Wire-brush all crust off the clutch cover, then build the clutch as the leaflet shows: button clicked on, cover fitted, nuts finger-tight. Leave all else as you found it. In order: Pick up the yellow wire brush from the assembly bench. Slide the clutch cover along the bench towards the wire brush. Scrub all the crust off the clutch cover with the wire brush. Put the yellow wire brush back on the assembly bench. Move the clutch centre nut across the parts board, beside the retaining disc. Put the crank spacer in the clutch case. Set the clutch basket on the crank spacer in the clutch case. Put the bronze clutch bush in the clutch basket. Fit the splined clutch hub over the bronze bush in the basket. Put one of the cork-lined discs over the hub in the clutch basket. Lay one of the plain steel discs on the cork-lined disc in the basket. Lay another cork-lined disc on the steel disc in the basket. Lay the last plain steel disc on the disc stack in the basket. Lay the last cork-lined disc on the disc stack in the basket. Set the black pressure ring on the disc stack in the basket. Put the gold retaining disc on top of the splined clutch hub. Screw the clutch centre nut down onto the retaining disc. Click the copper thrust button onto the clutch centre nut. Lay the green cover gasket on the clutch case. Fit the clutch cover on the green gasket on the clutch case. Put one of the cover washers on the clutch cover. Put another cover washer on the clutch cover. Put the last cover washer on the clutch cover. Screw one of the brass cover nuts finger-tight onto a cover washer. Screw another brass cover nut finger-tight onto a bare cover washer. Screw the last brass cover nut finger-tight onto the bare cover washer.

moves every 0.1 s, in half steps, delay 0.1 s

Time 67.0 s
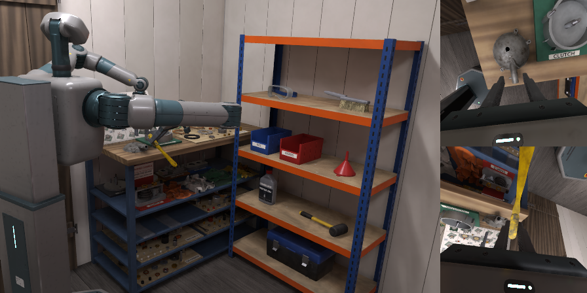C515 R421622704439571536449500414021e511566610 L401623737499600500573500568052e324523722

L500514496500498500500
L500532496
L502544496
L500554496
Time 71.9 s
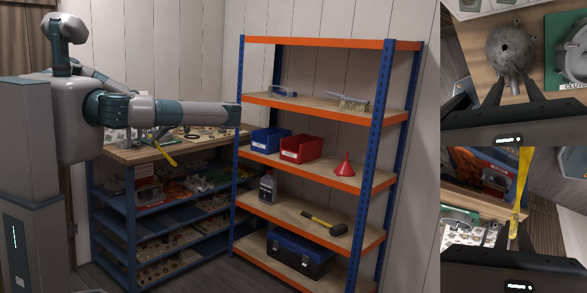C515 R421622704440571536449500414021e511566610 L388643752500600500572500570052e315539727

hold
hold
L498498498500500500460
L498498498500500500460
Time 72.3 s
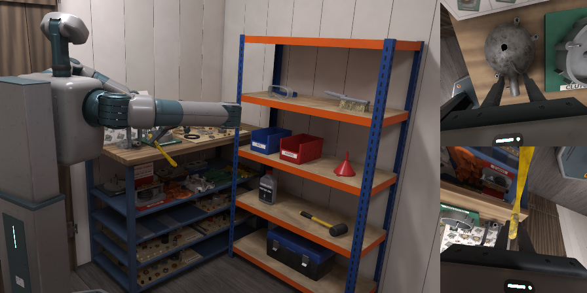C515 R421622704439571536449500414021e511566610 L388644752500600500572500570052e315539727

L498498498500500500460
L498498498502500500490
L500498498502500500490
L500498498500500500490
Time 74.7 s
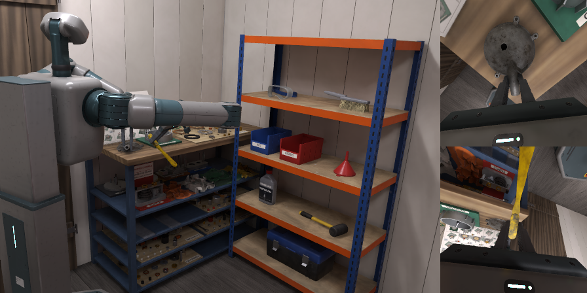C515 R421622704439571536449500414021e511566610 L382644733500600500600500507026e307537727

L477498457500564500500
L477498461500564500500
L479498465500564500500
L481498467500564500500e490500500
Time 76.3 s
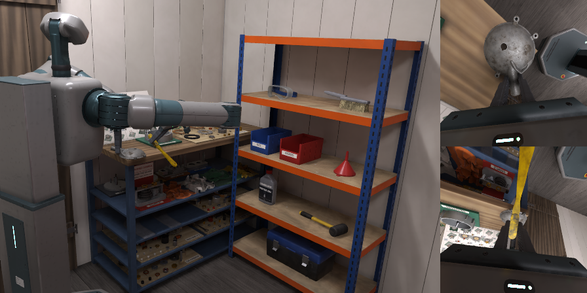C515 R421622704440571536449500414021e511566610 L374644722500600500497500400026e298537726

L511498536500564500500
L515498535500566500500
L519498533500566500500
L523498531500566500500e526510505
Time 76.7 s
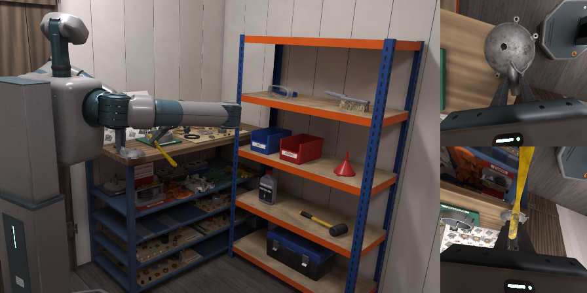C515 R421622704440571536449500414021e511566610 L375644729500600500458500409026e299538726

L525498527500564500500e530508505
L529498525500564500500e532510505
L531498523500566500500e534508503
L533498519500566500500
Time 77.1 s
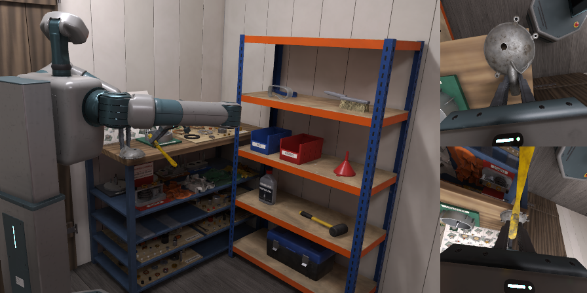C515 R421622704440571536449500414021e511566610 L380644734500600500425500434026e303540727

L536498515500566500500
L538498511500564500500
L538498507500564500500
L538498503500564500500
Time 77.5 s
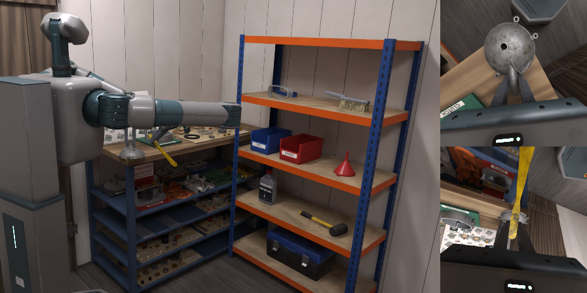C515 R421622704440571536449500414021e511566610 L386644738500600500404500471026e309541727

L538498499500566500500
L540498493500566500500e542506499
L538498491500564500500
L538498487500564500500
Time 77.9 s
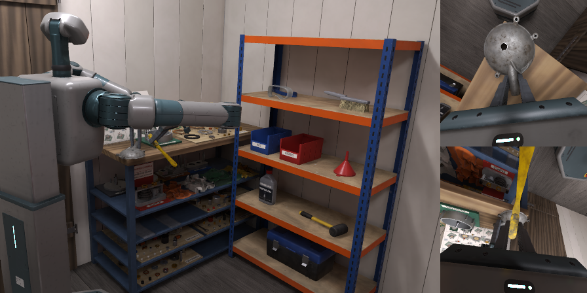C515 R421622704440571536449500414021e511566610 L394644739500600500401500512026e315543728

L537498483500564500500
L535498479500566500500
L533498477500564500500
L529498473500564500500
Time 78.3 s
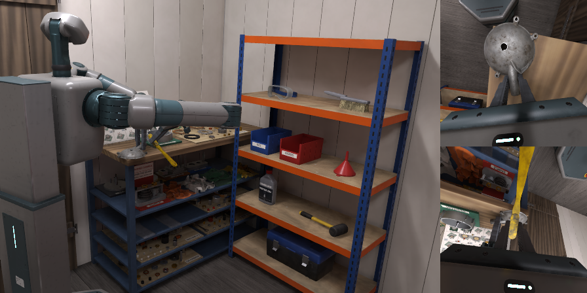C515 R421622704440571536449500414021e511566610 L401644736500600500414500551026e322544727

L527498469500564500500e528506497
L521498467500564500500e526502497
L519498467500560500500
L513498474500546500500
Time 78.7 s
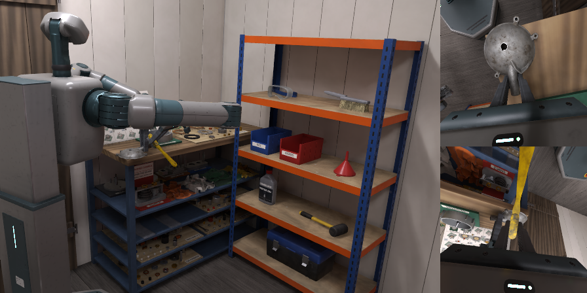C515 R421622704439571536449500414021e511566610 L406644731500600500442500581026e326545727

L509498482500532500500
L502498490
L500498494
hold
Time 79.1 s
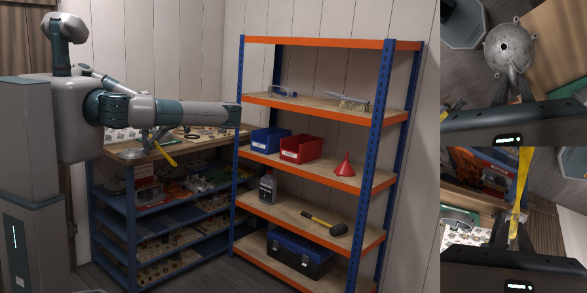C515 R421622704439571536449500414021e511566610 L408644728500600500462500593026e328545727

hold
L498498498500500500520
hold
hold
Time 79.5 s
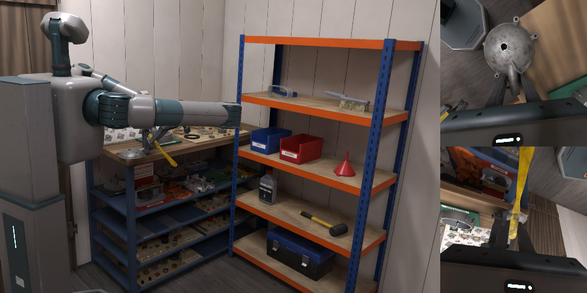C515 R421622704439571536449500414021e511566610 L408644728500600500463500593046e328545727

hold
L500490498
L500478498
L498460498500496498500
L492444498498488496500
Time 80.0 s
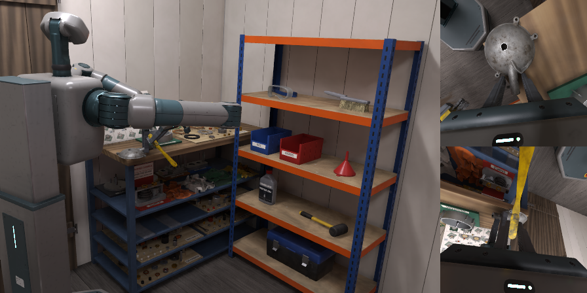C515 R421622704439571536449500414021e511566610 L408642728500600500463500593046e328545727

L484444497494472492504
L474460499488452488500e442486504
R498498498 L468480499485436481500
L462494499481424479500
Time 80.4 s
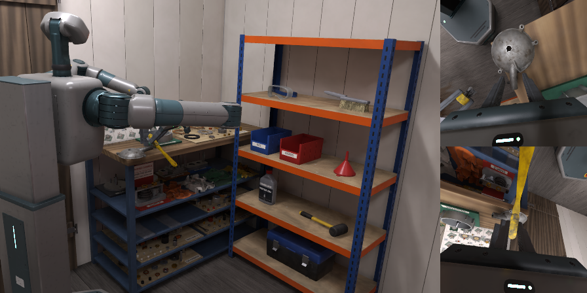C515 R421622704439571537449500414021e511566610 L406633727505600498449504586050e321540727

L460498499477420479500
L460500499473418481500
L460500497471420483503e408522495
L460500497466420485500e412522491
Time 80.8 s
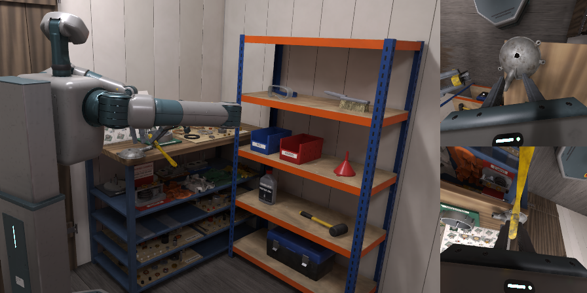C515 R421622704439571536449500414021e511566610 L399633728520597490416523550050e304543727

L460498497464422485494e410522487
L460498499460424487500e414530485
L460498499456426489500e415528481
L460498499452426488500
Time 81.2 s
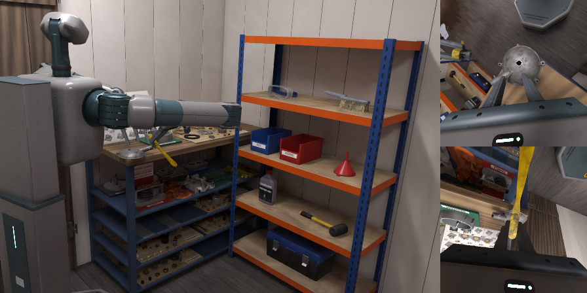C515 R421622704439571536449500414021e511566610 L392633728536592484407536497047e287547725

L460498497450428490500
L460496499448430492500
L460496499446432494500
L460498499442434494500
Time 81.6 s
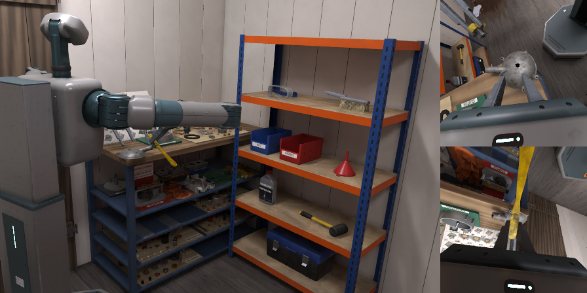C515 R421622704440571536449500414021e511567610 L385633728551583477423533446047e272552720

L464502497444440494500e447526476
L468510497448450496500
L480524495460462497500
L494540494476478499500
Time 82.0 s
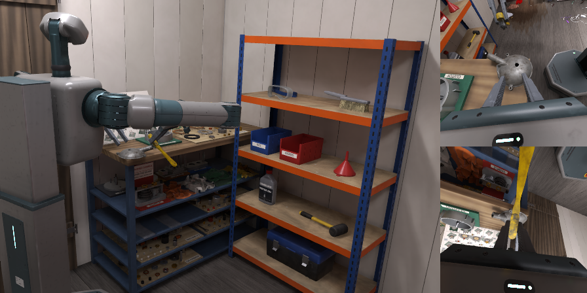C515 R421622704440571536449500414021e511566610 L378634728564572472451509413047e260557715

L502548494490490500500
L504544494
L504532496500498500500
L502520496
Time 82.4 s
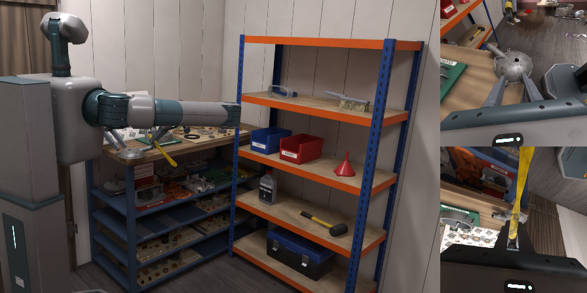C515 R421622704440571536449500414021e511566610 L377642727567568471461499408047e260562715

L500518496
hold
hold
hold
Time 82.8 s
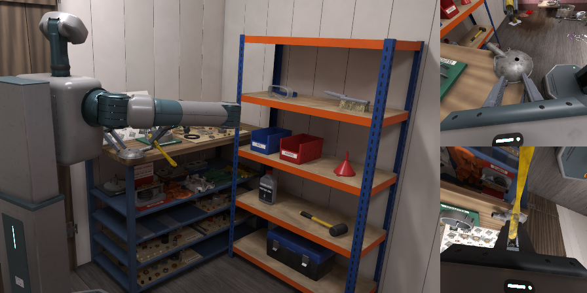C515 R421622704440571537449500414021e511566610 L377642727568567472462500408047e260563715

hold
hold
hold
R492500504494508498500
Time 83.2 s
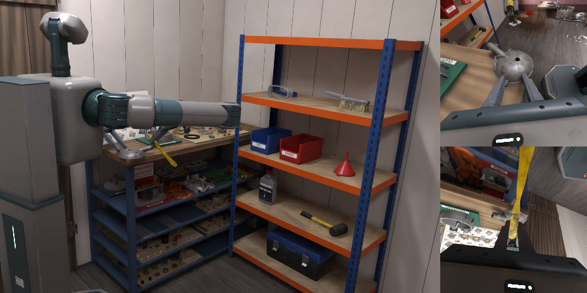C515 R421622704440571536449500414021e511567610 L378642727568567471462499408047e260563715

R482502509488516494500
R469504515480526489500
R463506517476530485500
R461506521475534483500
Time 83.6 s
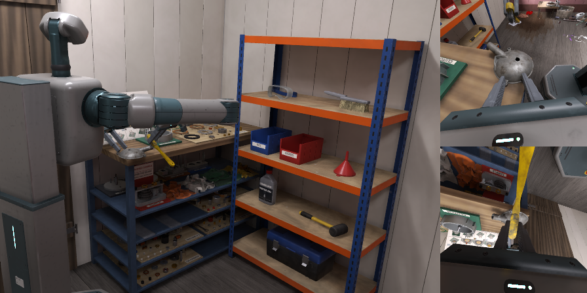C515 R419623705445575537441497419021e509562615 L378642727568567471462499408047e260563715

R461506521475536483500
R463506519476536485500
R463506517476536485500
R461506517474536485500
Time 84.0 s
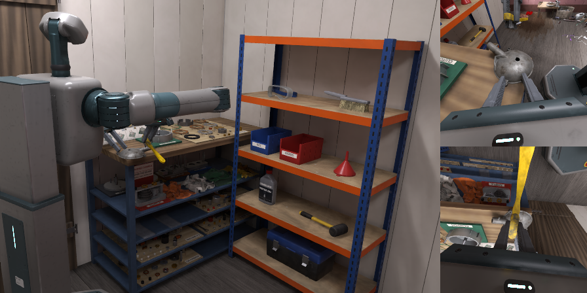C515 R411625709461585534425491435021e499553629 L378642727568567471462499408047e260563715

R461506517475536483500
R461506517475536483500e414462575
R461504515475536483500e412464569
R461502515474536485500e406472567
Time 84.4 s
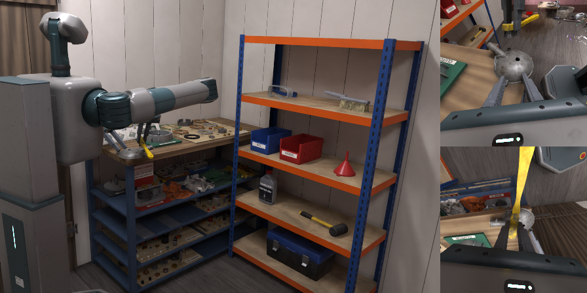C515 R404626712477594527411491455021e485546642 L378642727568567471462499408047e260563715

R461504515474534485500e406480561
R461504515474534485500
R462506513476534485500
R468520509480528487500
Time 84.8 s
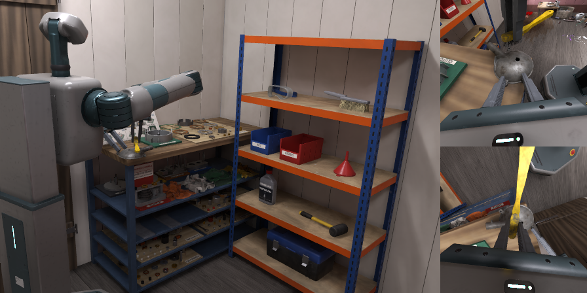C515 R397627715491599514403494477021e468542654 L378642727568567471462499408047e260563715

R476534507486520490500
R488540504 L498518494
R496534508498504498500
R497518532
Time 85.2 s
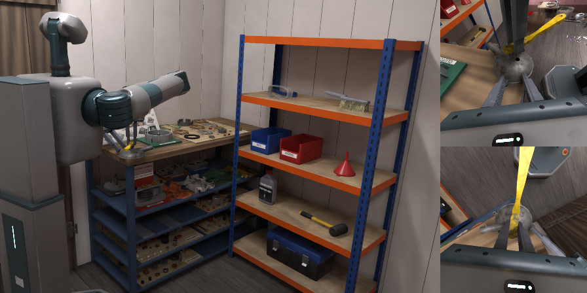C515 R392632717499600505400499492021e456544660 L378642727569567471462499408047e260563715

R496506550
R499504518
R503506468502500500500
R506508426
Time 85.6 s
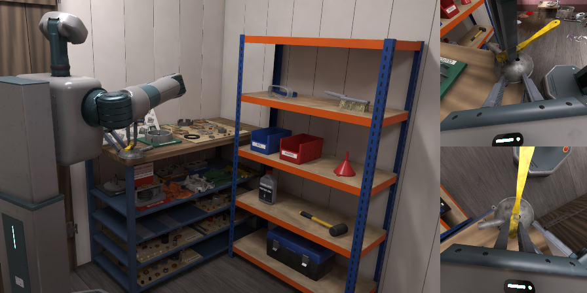C515 R391634723499600504400499492021e451547662 L378642727569567471462499408047e260563715

R509508420
R503506470496500500500
R497502532492500500500
R494500576492500498500
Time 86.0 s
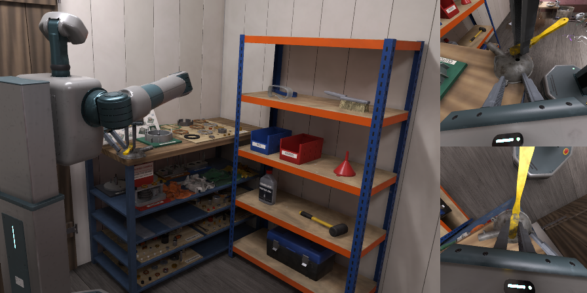C515 R392635712499600506400499492021e458544659 L378642727568567471462499408047e260563715

R493502580494500498500
R497504530
R503504472500500498500
R504504430
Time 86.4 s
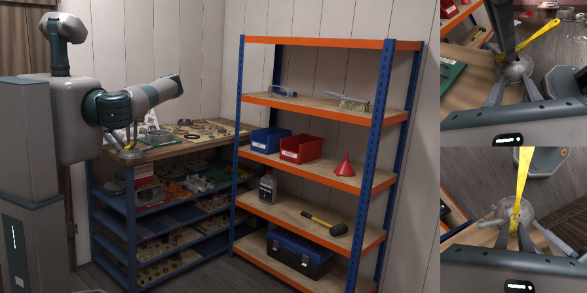C515 R391634724500600500400500493021e448548663 L378642727569567471462499408047e260563715

R506504424
R501504474496500500500
R497504534
R494504576
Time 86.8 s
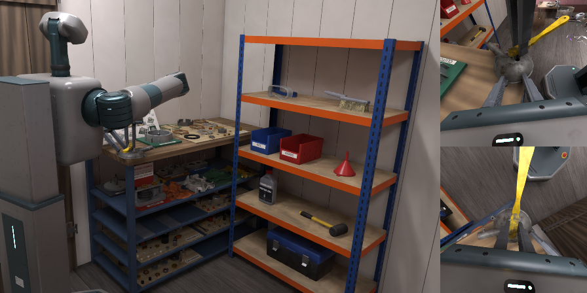C515 R392634714500600502400500493021e455545661 L378642727568567471462499408047e260563715

R493504580498500500500
R497504532500500498500
R501504472500498498500
R504502430500498498500
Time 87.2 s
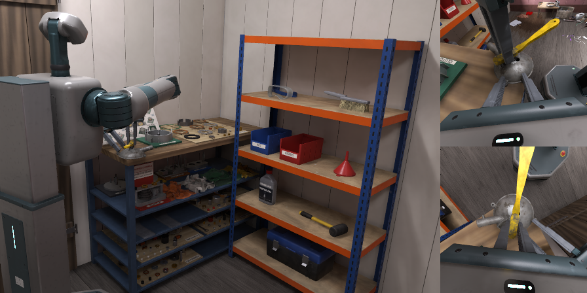C515 R390634725501600498400500493021e445549664 L378642727569567471462499408047e260563715

R506502424496500500500
R503504474494500498500
R497504528492500498500
R497504544
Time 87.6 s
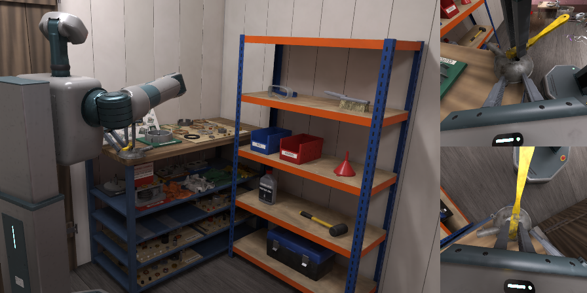C515 R391634716502600498400501493021e451546662 L378642727568567471462499408047e260563715

hold
hold
hold
R497506530500500498500
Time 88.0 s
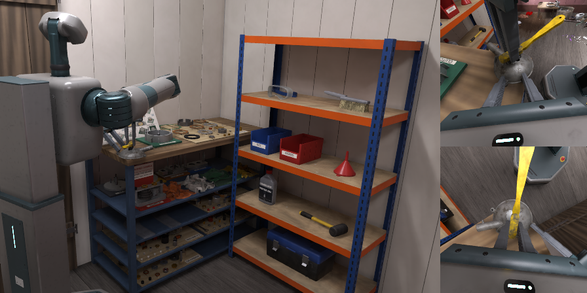C515 R390634721503600495400502493021e445548664 L378642727569567471462499408047e260563715

R492508550498500496500
R491506520498500494500
R495504466500500492500
R498502424502500494500
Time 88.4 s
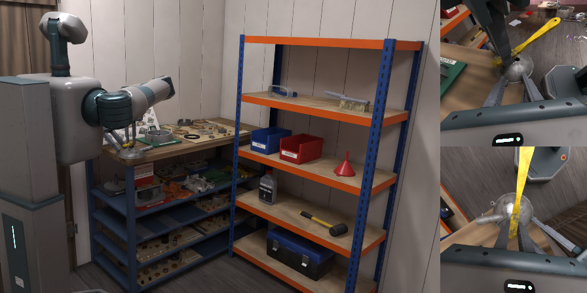C515 R389635727505600494400504493021e438550666 L378642727569567471462499408047e260563715

R501502418500500496500e538474487
R497504466500500496500
R493506526498500494500
R490508568498500494500
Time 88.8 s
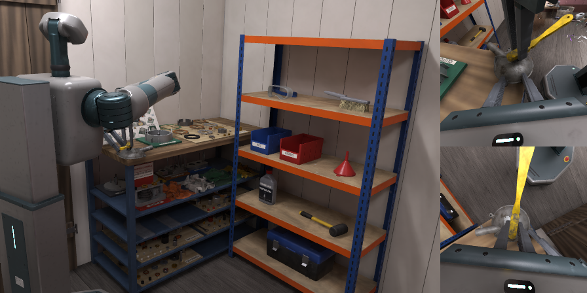C515 R389634716508600497401508493021e444545664 L378642727568567471462499408047e260563715

R490508572502498496500
R497506520506498498500
R503504460508498498500
R509504418508498500500
